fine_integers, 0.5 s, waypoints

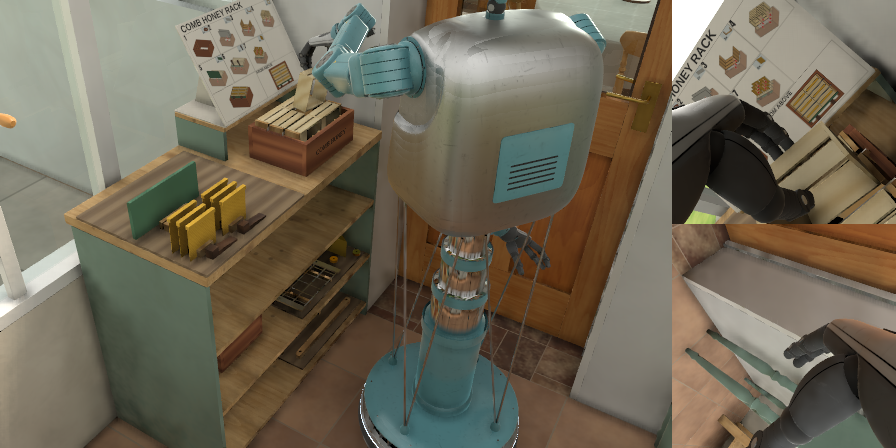R 60 -292 609, -85 -6 -52, 23 -93 -27, 96, tips 15 -12 123, 21 106 124, 4 106 125. L 656 132 1028, 7 18 -98, -83 -54 -16, 42, tips 15 -18 124, 23 -74 125, 6 -74 125. Base. Camera -1067 863 1822, 74 -35 -58, -41 -91 3
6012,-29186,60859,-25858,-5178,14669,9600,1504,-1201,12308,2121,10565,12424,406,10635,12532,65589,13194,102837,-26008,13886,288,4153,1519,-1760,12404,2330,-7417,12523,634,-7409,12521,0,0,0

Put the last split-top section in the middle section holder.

6009,-29181,60859,-25856,-5179,14670,9600,1500,-1198,12309,2123,10560,12426,403,10630,12534,65735,13561,101906,-26610,14081,309,2667,1542,-2752,12259,2280,-6874,12438,619,-6880,12397,-13,7,-4
